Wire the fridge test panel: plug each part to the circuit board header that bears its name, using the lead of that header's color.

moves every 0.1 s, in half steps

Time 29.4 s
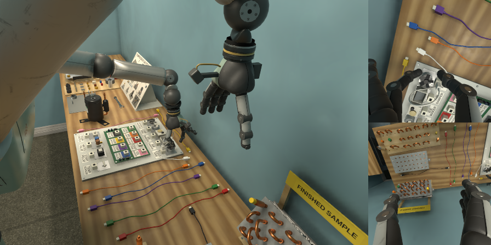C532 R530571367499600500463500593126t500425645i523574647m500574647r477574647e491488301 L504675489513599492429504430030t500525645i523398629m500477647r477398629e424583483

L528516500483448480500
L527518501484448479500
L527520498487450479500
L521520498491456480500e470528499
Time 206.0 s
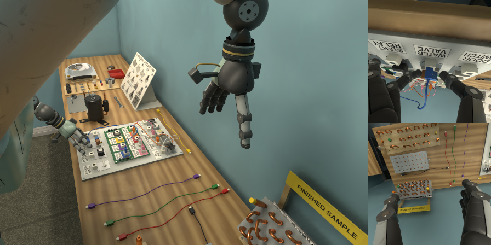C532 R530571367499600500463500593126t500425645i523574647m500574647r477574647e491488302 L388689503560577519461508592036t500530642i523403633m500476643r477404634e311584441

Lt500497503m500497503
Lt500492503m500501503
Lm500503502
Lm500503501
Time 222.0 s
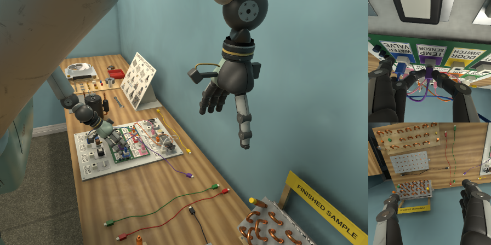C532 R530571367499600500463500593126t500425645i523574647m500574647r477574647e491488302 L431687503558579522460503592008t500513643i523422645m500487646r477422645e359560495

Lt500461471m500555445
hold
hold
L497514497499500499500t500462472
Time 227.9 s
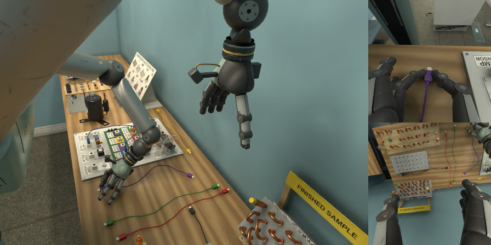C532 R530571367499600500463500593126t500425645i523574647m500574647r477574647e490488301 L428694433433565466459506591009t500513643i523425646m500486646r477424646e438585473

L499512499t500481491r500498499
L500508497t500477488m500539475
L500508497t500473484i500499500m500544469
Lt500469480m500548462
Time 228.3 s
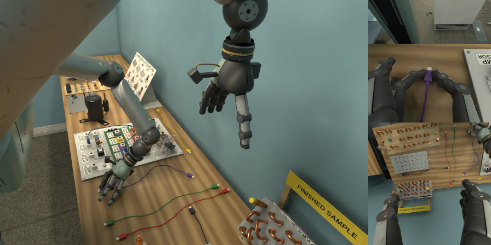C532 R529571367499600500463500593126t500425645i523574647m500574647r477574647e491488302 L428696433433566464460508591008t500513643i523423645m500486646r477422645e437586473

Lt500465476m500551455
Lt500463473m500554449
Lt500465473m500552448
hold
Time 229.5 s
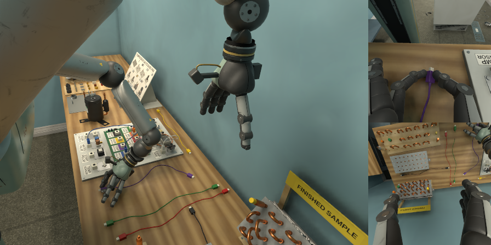C532 R530571367499600500463500593126t500425645i523574647m500574647r477574647e491488302 L429697433433566466459506591017t500518643i523404634m500484645r477403634e438586472

Lm500491501r500494495
Lt500504501m500498500
Li500498498
hold
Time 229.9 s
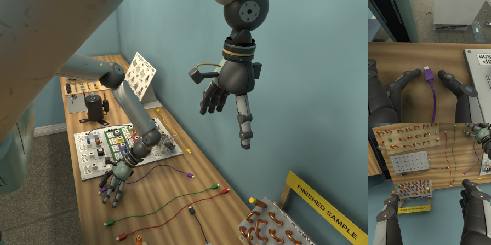C532 R530571367499600500463500593126t500425645i523574647m500574647r477574647e490488301 L428697433433566466459506591034t500527645i523398629m500475646r477397629e438587472

Lm500501500
hold
L499496499
L499484499t500500501
L499472499t500499500
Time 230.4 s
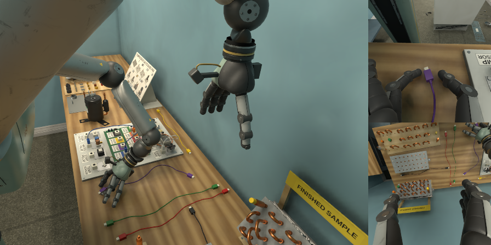C532 R530571367499600500463500593126t500425645i523574647m500574647r477574647e490488301 L428696433433566466459506591033t500527645i523398629m500476646r477397629e437586472

L499462499
L496460499
L497466500
L499474499
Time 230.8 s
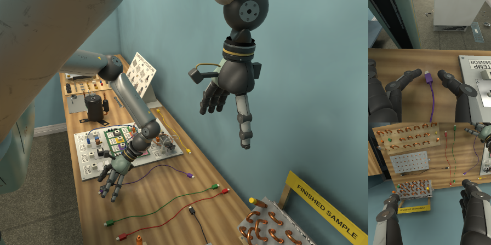C532 R530571367499600500463500593126t500425645i523574647m500574647r477574647e490488301 L428689433433566466459506591032t500526645i523398629m500476646r477397629e435581477

L499484499
L499490499
hold
L497496497
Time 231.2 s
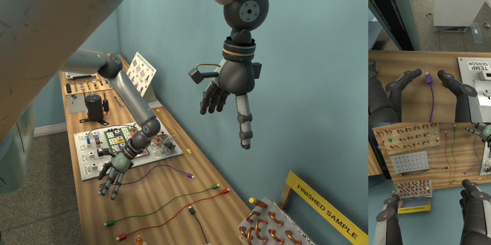C532 R530571367499600500463500593126t500425645i523574647m500574647r477574647e490488301 L428686433433566466459506591032t500526645i523398629m500476646r477397629e435580478

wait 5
L499500499
hold
hold
L497500500500498500500
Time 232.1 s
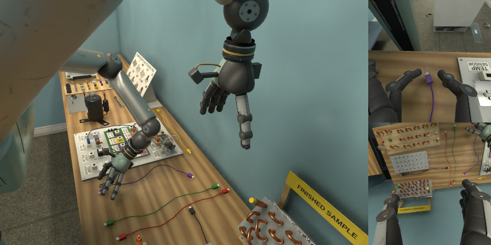C532 R530571367499600500463500593126t500425645i523574647m500574647r477574647e490488301 L428686433433566465459506591032t500526645i523398629m500476646r477397629e435580478

L499506501500488500500
L503512503500476500500
L503516503499468501500
L503518503499466501500
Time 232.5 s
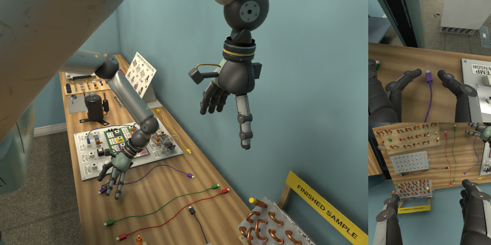C532 R530571367499600500463500593126t500425645i523574647m500574647r477574647e491488301 L429688433437565458449506586032t500526645i523398629m500476646r477397629e430582480

L503520503499464501500
L503524503500466500500
L501528501500476500500
L500528500500486500500
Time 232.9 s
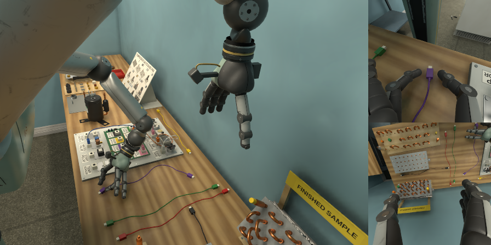C532 R530571367499600500463500593126t500425645i523574647m500574647r477574647e491488301 L430694434450564442428506569032t500526645i523398629m500476646r477397629e422585483

L500522497
L500516497
hold
hold
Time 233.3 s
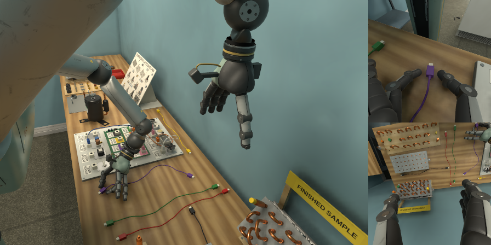C532 R530571367499600500463500593126t500425645i523574647m500574647r477574647e491488302 L430697434451564441426505567032t500526645i523398629m500476646r477397629e423588481

hold
hold
Lt500499500m500501500
Lt500495500m500505500
Lt500492500m500508500
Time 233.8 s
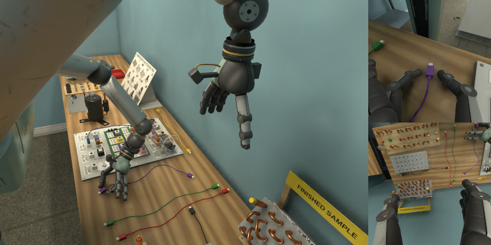C532 R530571367499600500463500593126t500425645i523574647m500574647r477574647e491488302 L430697434451564441426505567028t500525645i523398629m500478646r477397629e423588481

Lt500488500m500510500
Lt500494499i500501501m500507498r500501501
Lt500479491i500503503m500528486r500504504
Lt500465480i500505504m500546466r500506505
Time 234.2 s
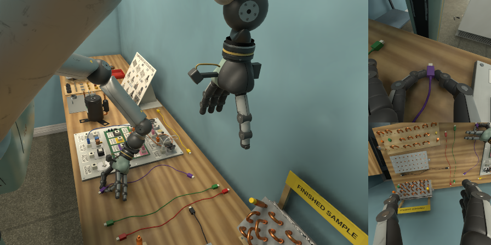C532 R530571367499600500463500593126t500425645i523574647m500574647r477574647e491488302 L430698434451564441426505567010t500517644i523399630m500489644r477399631e423588481

Lt500458470i500506505m500552451r500506505
Li500506505r500506505
Li500506505m500551453r500506505
Li500507505r500506505
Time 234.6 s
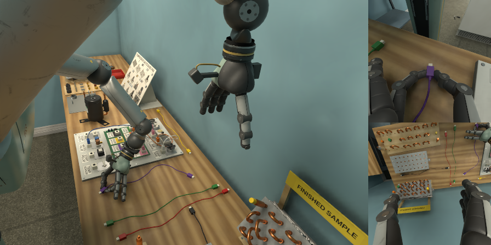C532 R530571367499600500463500593126t500425645i523574647m500574647r477574647e491488302 L430698434451564441426506567008t500515643i523406636m500489644r477404635e423588481

L499500499t500461472i500507504m500551452r500507505
Li500507504
Li500507504r500506504
Li500507504
Li500507504r500506504
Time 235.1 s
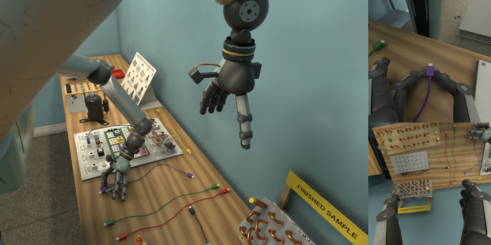C532 R530571367499600500463500593126t500425645i523574647m500574647r477574647e491488302 L430698434452564441426507567008t500515643i523416642m500489644r477407637e422588482

Li500506503r500507504
hold
hold
L496478501i500502501r500507504
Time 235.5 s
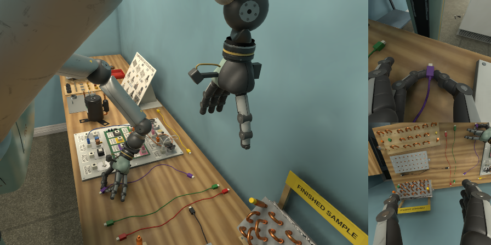C532 R530571367499600500463500593126t500425645i523574647m500574647r477574647e491488302 L430698434452564440426507567008t500515643i523421645m500489644r477408638e422588482

L496454504504500501500e493464521
L497430514510502493500t500463475m500550455r500507504
L496418524518504484500t500467479i500504501m500546463r500507504
L493412538528506474500t500471484i500506502m500541471r500507504
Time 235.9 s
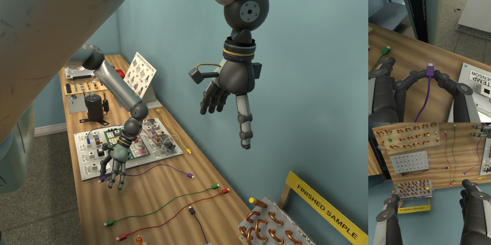C532 R530571367499600500463500593126t500425645i523574647m500574647r477574647e491488302 L430683438456574448428506569008t500515643i523425646m500489644r477418643e415576490

L494414550532508467500t500476488i500506502m500535478r500507503
L492426560535508464500t500482492i500503501m500528485r500506503
L494440564535508464500t500479490i500499500m500531482r500503501
L495452565533510463500t500481492i500496499m500528485
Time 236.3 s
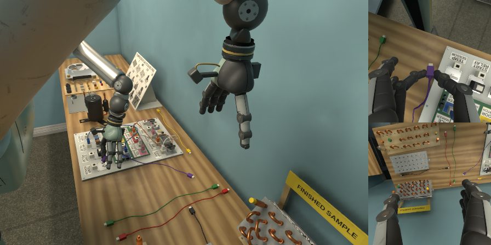C532 R530571367499600500463500593126t500425645i523574647m500574647r477574647e491488302 L429668452477593472434506575009t500516644i523427647m500489644r477424646e393561498

L495460568535512461500
L494468572535512461500i500497499r500499499
L494476572532510461500
L494484572531510460500
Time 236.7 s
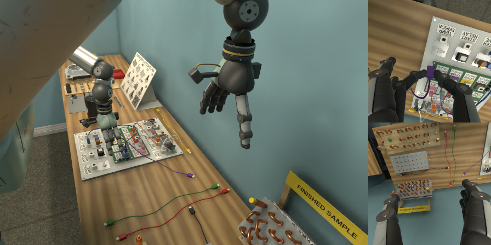C532 R530571367499600500463500593126t500425645i523574647m500574647r477574647e491488302 L429662469504600496442505582009t500516644i523424646m500489645r477424646e369555498

L494492575530512457500t500478489i500499499m500531481r500498500
L496500579530514457500r500499500
L496510585529514459500t500474486i500499499m500537476e395488451
L497524586525512463500t500470483m500541470
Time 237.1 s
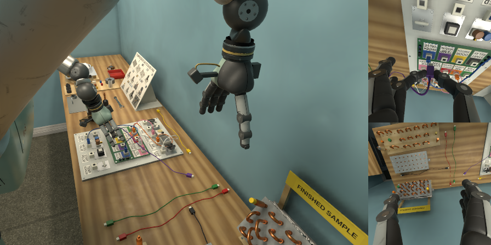C532 R530571367499600500463500593126t500425645i523574647m500574647r477574647e491488302 L428663487534593515452503588009t500515644i523423645m500489645r477423645e345552489

L497540583521512470500t500466479m500546463
L497554567511510483500t500463475m500549456e523498514
L501558545504506493500t500461471m500552450e547504526
L502548521e544510523
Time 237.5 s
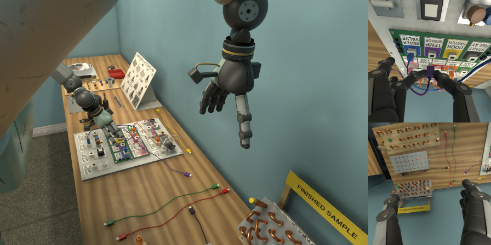C532 R530571368499600500463500593126t500425645i523574647m500574647r477574647e491488302 L428675501544588520457501590008t500514643i523423645m500488644r477423646e346552490

L500530506t500461472
L497516497t500464475m500551453
L496510496t500468480i500503502m500547461r500503501
L497504497t500472484i500506503m500542469r500506502
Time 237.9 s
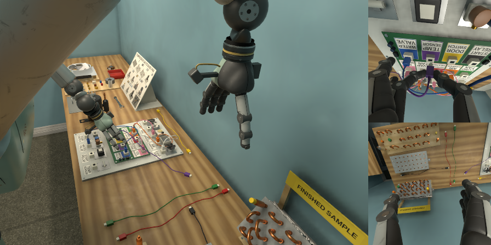C532 R530571367499600500463500593126t500425645i523574647m500574647r477574647e491488301 L428678501544588520457501590008t500514643i523423645m500488644r477423646e350553492

L500502497t500477489i500507503m500536477r500506502
Lt500483493i500503501m500529484r500503501
Lt500482492i500499499r500498500
Li500496498r500496499
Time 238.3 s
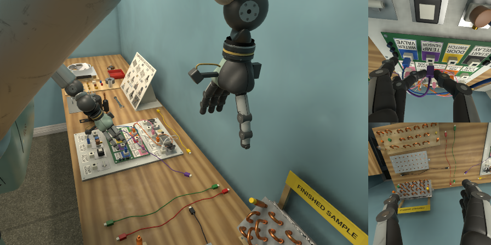C532 R530571367499600500463500593126t500425645i523574647m500574647r477574647e491488302 L428679501544588520457501590009t500516644i523428647m500488645r477427647e350554492

hold
Li500496499r500497499
hold
L500496497
hold
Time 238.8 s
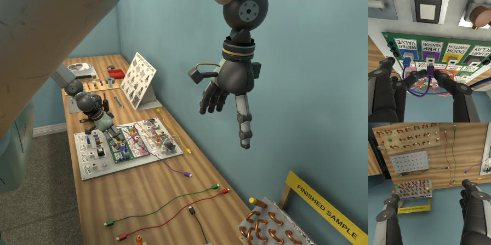C532 R530571367499600500463500593126t500425645i523574647m500574647r477574647e491488302 L428679501544588520457501590009t500516644i523423646m500488645r477423646e350554492

hold
hold
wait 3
L500510497499500504500
L501520499497502509500
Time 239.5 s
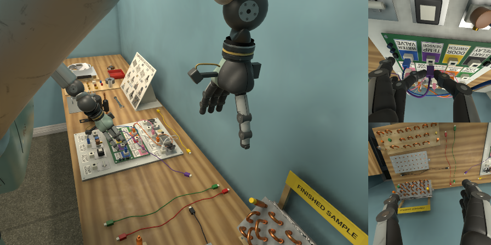C532 R530571367499600500463500593126t500425645i523574647m500574647r477574647e491488302 L428679501543588519457501590009t500516644i523423646m500488645r477423646e351554492

L507520501497502509500t500480490r500499499
L514516505499500507500
L518508507499500504500
L517500505
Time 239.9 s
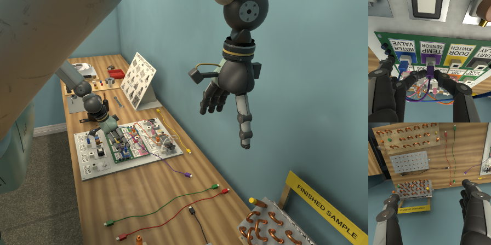C532 R530571367499600500463500593126t500425645i523574647m500574647r477574647e491488302 L432683503539591517458501591009t500516644i523423646m500488645r477422645e357556494

L509498503
L503500500
L500504497
L499504496
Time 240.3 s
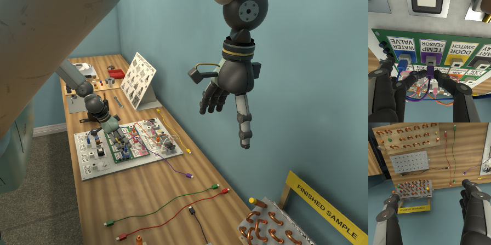C532 R530571367499600500463500593126t500425645i523574647m500574647r477574647e491488302 L433684503539591517458501591009t500516644i523423646m500488645r477422645e359557495

L497506497
L499506499
L499506499501500499500
L497508497500500497500t500475487m500535478
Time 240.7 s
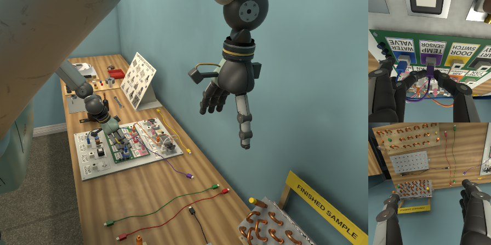C532 R530571367499600500463500593126t500425645i523574647m500574647r477574647e491488302 L433685503540590518458501591009t500515644i523423646m500488645r477422645e359557495

L496512499498500493500t500471484m500540473
L496514499498500493500t500468480m500544466
L494514497499500496500t500465477m500548460
Lt500462473m500551453
